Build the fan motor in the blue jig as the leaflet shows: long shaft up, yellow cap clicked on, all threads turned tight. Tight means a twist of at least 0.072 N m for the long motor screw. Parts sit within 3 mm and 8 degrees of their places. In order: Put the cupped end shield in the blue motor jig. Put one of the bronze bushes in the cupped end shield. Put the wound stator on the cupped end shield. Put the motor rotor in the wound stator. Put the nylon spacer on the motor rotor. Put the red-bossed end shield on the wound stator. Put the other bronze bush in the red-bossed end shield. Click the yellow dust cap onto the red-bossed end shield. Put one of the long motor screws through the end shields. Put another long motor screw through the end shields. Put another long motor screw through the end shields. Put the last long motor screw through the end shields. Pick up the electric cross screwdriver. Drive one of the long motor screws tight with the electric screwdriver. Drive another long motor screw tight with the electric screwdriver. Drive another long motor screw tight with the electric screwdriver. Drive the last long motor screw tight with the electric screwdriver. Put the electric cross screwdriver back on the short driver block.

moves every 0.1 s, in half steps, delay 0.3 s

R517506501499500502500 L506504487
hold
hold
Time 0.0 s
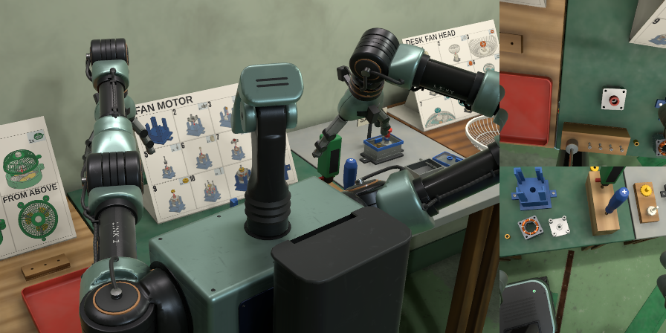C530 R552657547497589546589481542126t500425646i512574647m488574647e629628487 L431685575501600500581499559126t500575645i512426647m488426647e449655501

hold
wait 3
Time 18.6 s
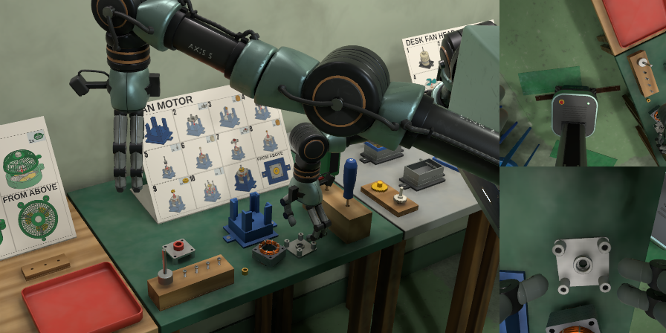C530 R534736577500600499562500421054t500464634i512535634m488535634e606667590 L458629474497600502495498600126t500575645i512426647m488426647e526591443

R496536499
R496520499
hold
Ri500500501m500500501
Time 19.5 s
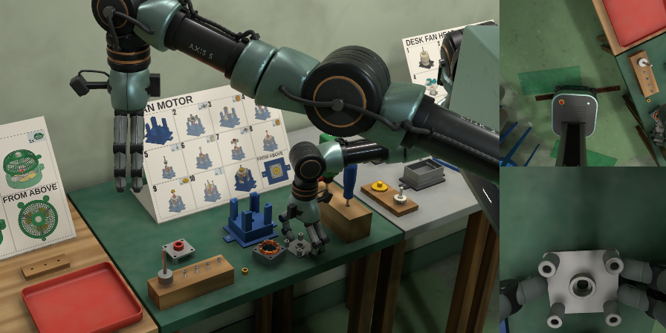C530 R533746577500600500563500422053t500464633i512535634m488535634e606673584 L458629474497600502495498600126t500575645i512426647m488426647e526591443

Rt500502502i500497500m500497500
R496506499
hold
Ri500497499
Rm500497499
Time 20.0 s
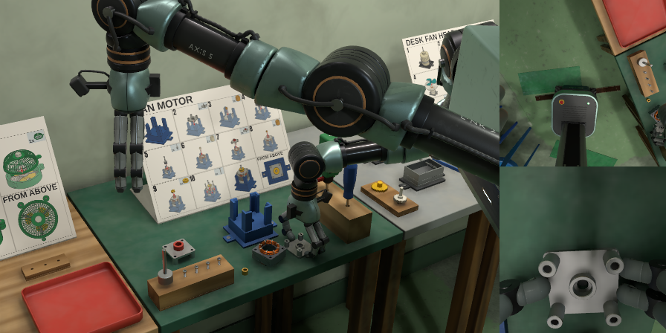C530 R533746577500600501563500422051t500467631i512534634m488534634e606673583 L458629474497600502495498600126t500575645i512426647m488426647e526591443

hold
R496506499
hold
Rt500503499
R496506499
hold
R496504499
R496502499
R496500499
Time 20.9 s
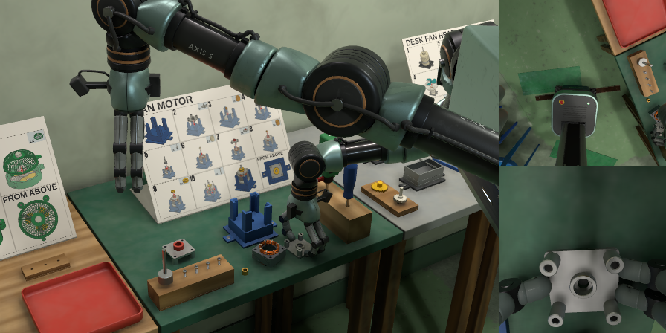C530 R533746577500600501563500422049t500467632i512533634m488533634e606673584 L458629474497600502495498600126t500575645i512426647m488426647e526591443

R496496499
R496486499t500503498i500497499m500498499
R494476498t500504498m500497499
R493472499t500505498i500496499
R493476499m500496499
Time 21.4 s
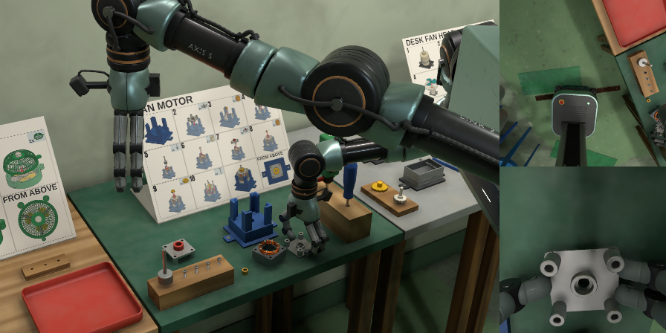C530 R533744577500600501563500422049t500467632i512533634m488533634e606672585 L458629474497600502495498600126t500575645i512426647m488426647e526591443

Rt500506498i500495499
R494500498t500507497m500495498
hold
hold
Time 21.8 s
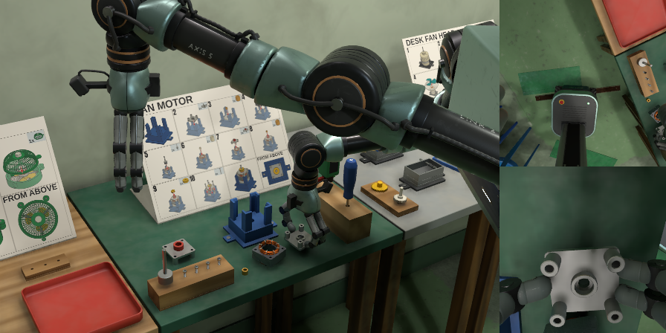C530 R533738577500600501563500422049t500467632i512533634m488533634e606669589 L458629474497600502495498600126t500575645i512426647m488426647e526591443

R497494500
R498482499502502501500
R498474499500502503500
R498468499500504503500
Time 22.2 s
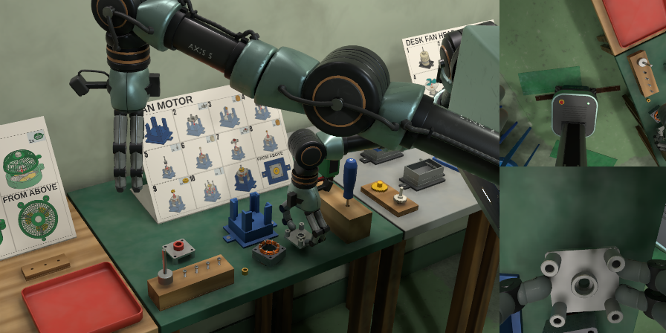C530 R533738577500600500563500422049t500467631i512533634m488533633e606668590 L458629474497600502495498600126t500575645i512426647m488426647e526591443

R496466502502504501500
R487464502503504503500
R478470508500504503500
R470472511500506503500
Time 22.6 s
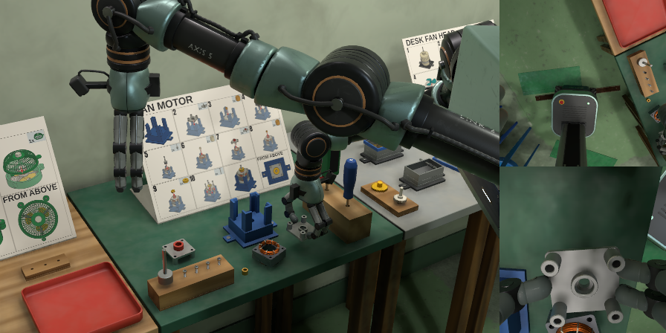C530 R535730577499600501561501421049t500467631i512533634m488533633e606659598 L458629474497600502495498600126t500575645i512426647m488426647e526591443

R461478515
R456482515500506500500
R452486517
R450490518500504500500
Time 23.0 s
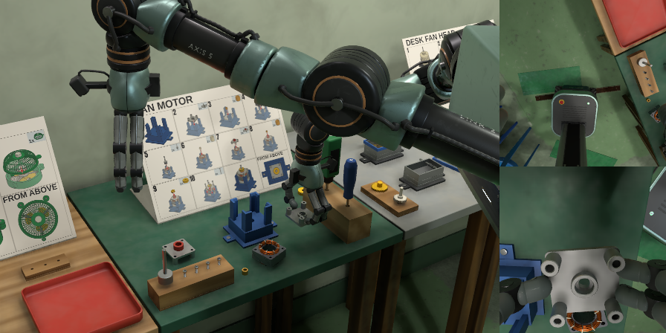C530 R532722580497600500559502419049t500467631i512533634m488533633e602649605 L458629474497600502495498600126t500575645i512426647m488426647e526591443

R449494520502504501500
R448496521503506500500
R448498521
R448498521501504498500
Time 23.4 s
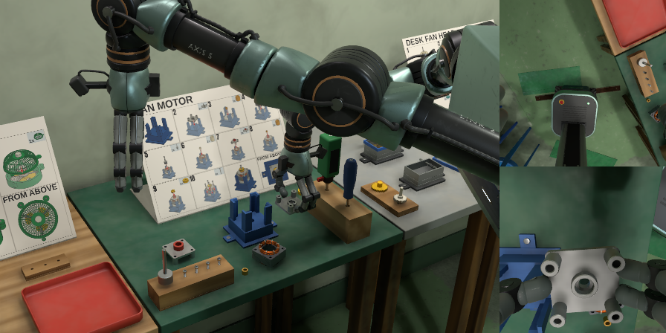C530 R526718584498600499556500417049t500467631i512533634m488533633e597651604 L458629474497600502495498600126t500575645i512426647m488426647e526591443

R451500521501504498500
R451502521501504498500
R452504522500504500500
R453504521500504500500
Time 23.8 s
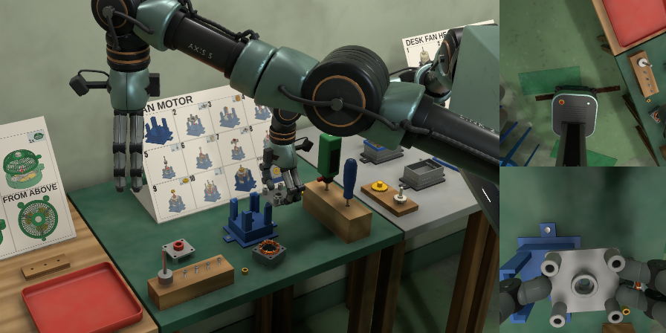C530 R517716588499600499554500416049t500467631i512533634m488533633e591659598 L458629474497600502495498600126t500575645i512426647m488426647e526591443

R456506518501504498500
R461510515501504498500
R473516511
R482520506500502500500
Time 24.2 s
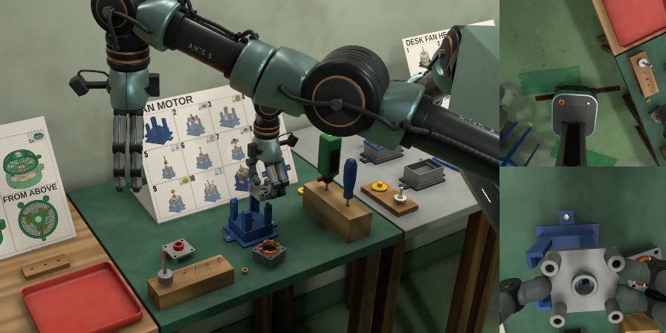C530 R509716592500600498552498415049t500467631i512533634m488533633e583664593 L458629474497600502495498600126t500575645i512426647m488426647e526591443

R489520504
R493520502
Rt500507497m500495500
R493508499
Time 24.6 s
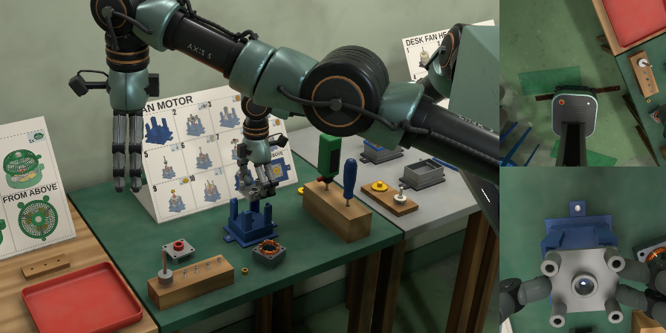C530 R505718594501600497551497414049t500467631i512533634m488533633e579666590 L458629474497600502495498600126t500575645i512426647m488426647e526591443

hold
hold
Ri500506500
Ri500507501m500495498
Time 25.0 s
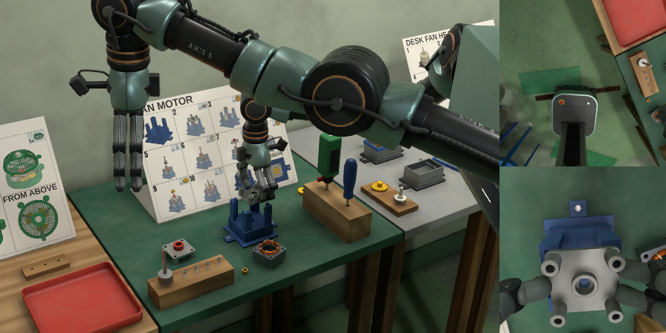C530 R505720594501600497551497414049t500467631i512533634m488533634e579667589 L458629474497600502495498600126t500575645i512426647m488426647e526591443

Ri500507501
Rt500505498i500507501m500493498
Ri500507501
hold
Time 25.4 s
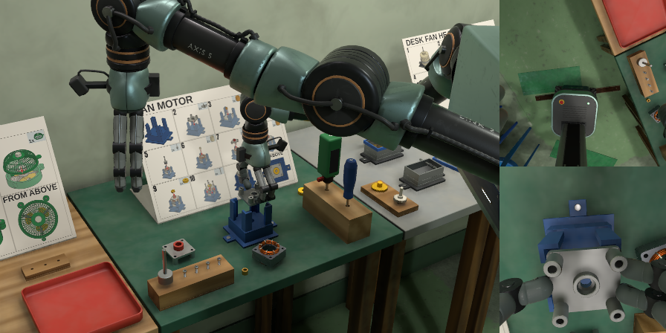C530 R505720594501600497551497414051t500469630i512539635m488535635e579667589 L458629474497600502495498600126t500575645i512426647m488426647e526591443

Ri500504501
Ri500503501
hold
hold
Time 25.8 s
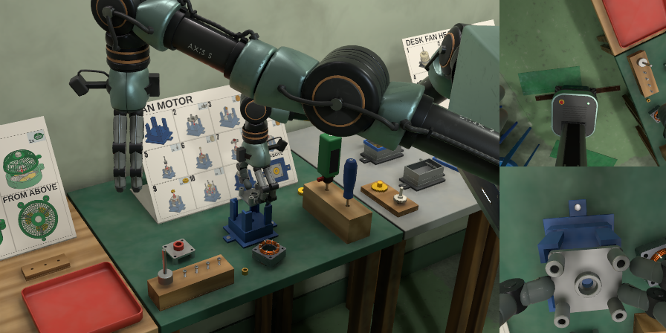C530 R505720594501600497551497414053t500470630i512546636m488535635e579667589 L458629474497600502495498600126t500575645i512426647m488426647e526591443

R493504502i500504502
R493506502
R487514500497500497500i500504501
R482524500493498496500i500504501
R483526501i500504501
R489522501i500504501
R493520499
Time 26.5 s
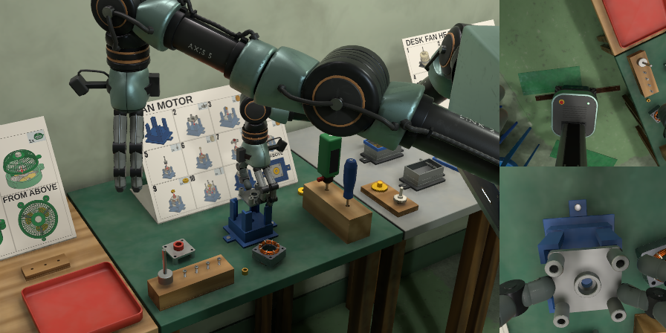C530 R505721594502600495551495414056t500470630i512552638m488535635e577668588 L458629474497600502495498600126t500575645i512426647m488426647e526591443

R494522500
R496528502
R496534502
R494544500
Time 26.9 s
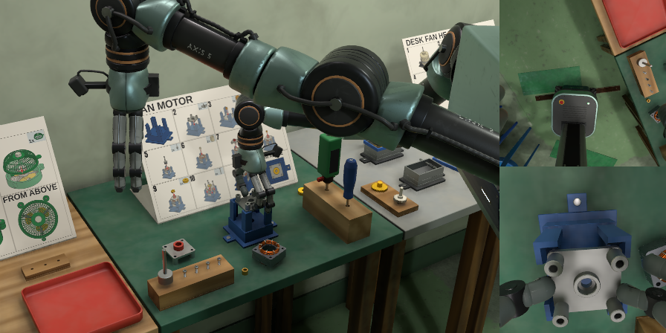C530 R504725594503600494552493415058t500470630i512556639m488534634e576669586 L458629474497600502495498600126t500575645i512426647m488426647e526591443

R494546500
R494538500
R494526500
R496514502
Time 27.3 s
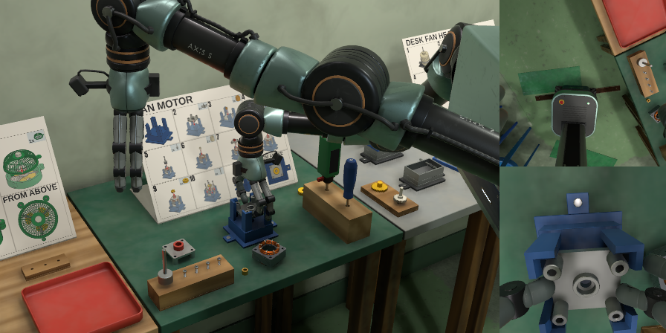C530 R504732594503600494552493415058t500470630i512556639m488534634e576671583 L458629474497600502495498600126t500575645i512426647m488426647e526591443

R496508502
hold
hold
hold
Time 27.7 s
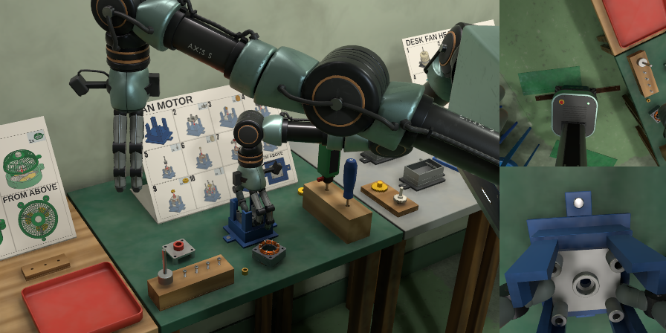C530 R504736594502600494552493415058t500470630i512556639m488534634e576672582 L458629474497600502495498600126t500575645i512426647m488426647e526591443

hold
R495506503
hold
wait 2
Rt500502499i500502500m500497499
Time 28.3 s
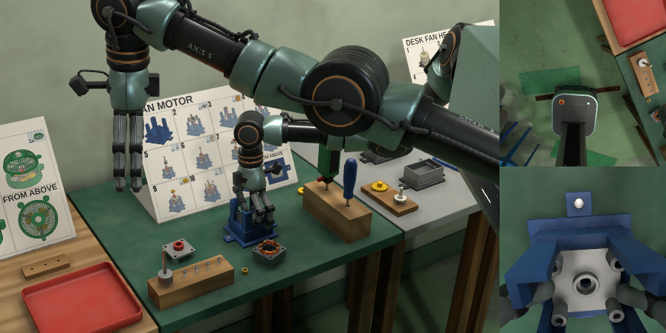C530 R504736594502600494552494415058t500470630i512556639m488534634e575672582 L458629474497600502495498600126t500575645i512426647m488426647e526591443

Rt500499500i500501500m500499500
Rt500499503i500502502m500502503
R494504500t500498504i500503503m500503504
R494504500t500497507i500504503m500501504
Rt500492511i500503503m500506510
Rt500484512i500497503m500514510
Rt500478511i500491503m500514508
Rt500474507i500490502
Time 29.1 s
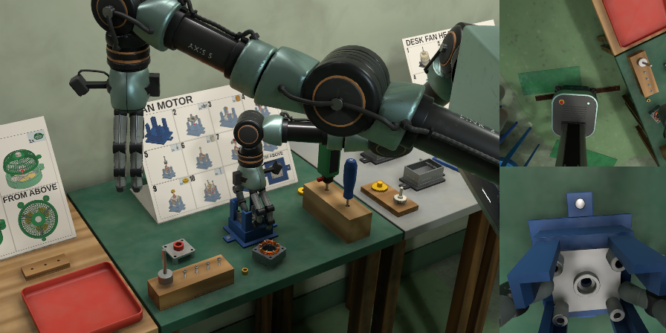C530 R504736594502600494552494415063t500469634i512561642m488537639e575672582 L458629474497600502495498600126t500575645i512426647m488426647e526591443

R495524503498500496500t500474504i500492502m500501500
Rt500480501i500495501m500498499
Rt500499500
R497500500t500507499m500499499
